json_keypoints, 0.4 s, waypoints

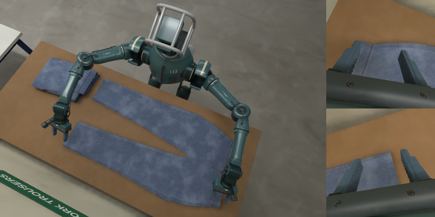R 717 -402 136, 67 -6 -74, -8 -100 1, 66. L 655 552 143, 69 9 -72, 13 -99 0, 66. Base. Camera 633 221 1181, -29 -13 -95, -41 91 0
{"right": {"points": [637.3, -395.1, 224.9, 720.9, -359.4, 135.4, 714.1, -445.5, 136.4]}, "left": {"points": [572.4, 540.6, 229.3, 660.7, 509.4, 142.9, 649.3, 594.3, 143.0]}, "base": [0.0, 0.0, 0.000]}

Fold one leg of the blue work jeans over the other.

{"right": {"points": [671.0, -370.5, 131.5, 754.7, -335.3, 41.9, 748.1, -421.5, 43.6]}, "left": {"points": [601.8, 547.4, 134.1, 690.5, 516.6, 48.1, 679.0, 601.4, 48.3]}, "base": [-0.1, 0.0, 0.000]}
